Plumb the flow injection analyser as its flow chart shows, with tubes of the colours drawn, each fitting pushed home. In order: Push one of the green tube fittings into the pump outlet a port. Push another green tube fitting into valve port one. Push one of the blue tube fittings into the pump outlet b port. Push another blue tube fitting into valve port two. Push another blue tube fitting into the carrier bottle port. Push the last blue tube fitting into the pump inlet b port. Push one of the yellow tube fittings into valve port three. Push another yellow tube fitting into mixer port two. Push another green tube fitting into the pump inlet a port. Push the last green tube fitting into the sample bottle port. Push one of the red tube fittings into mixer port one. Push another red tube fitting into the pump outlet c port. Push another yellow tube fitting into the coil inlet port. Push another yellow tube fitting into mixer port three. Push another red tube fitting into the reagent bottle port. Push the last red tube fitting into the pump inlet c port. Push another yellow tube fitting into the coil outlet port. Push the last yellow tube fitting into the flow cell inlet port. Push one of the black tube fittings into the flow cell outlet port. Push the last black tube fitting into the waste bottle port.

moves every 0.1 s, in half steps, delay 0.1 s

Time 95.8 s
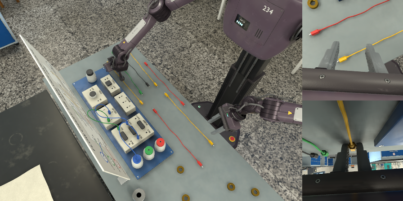C558 R439760478454563562420500440012e516663478 L572726352446584494489500599047e668637313

hold
hold
R511474490
R519448481
R524426474498500500500
R525414470494500499500
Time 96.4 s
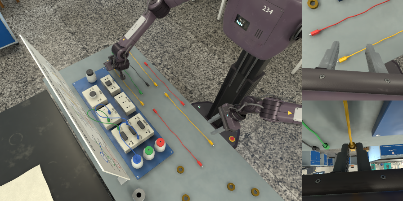C558 R441753475454563562420500440012e515661482 L572726352446584494489500599047e668637313

R520414471475494498500
R512420472457488497500
R512422476448486494500
R512422474446484492500
R512422472446484492500
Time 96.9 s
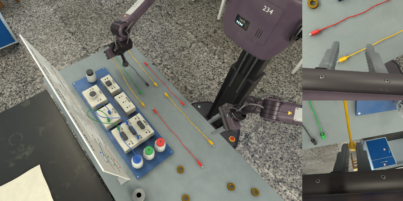C558 R445731467451581533426481436012e516650504 L572726353446584494489500599047e668637313

R511422468446484492500
R515424465446482492500
R518428461446482494500 L498500502
R524432450446484494500 L479504518500502500500
R534438436448484494500 L453508536500506500500
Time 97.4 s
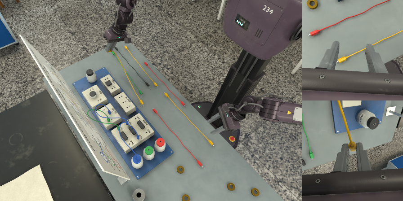C558 R449711457454587483433454441012e524629524 L571727353446584494489500599047e668638312

R546448418455484495500 L427514552500508500500e402546494
R555456404459486495500 L409516563500508500500e379552503
R562464397463488496500 L400516569500510500500e375554516
R566470396465490496500 L398516573500510500500e379550528
R568472396465490496500 L401514575500510500500e383544541
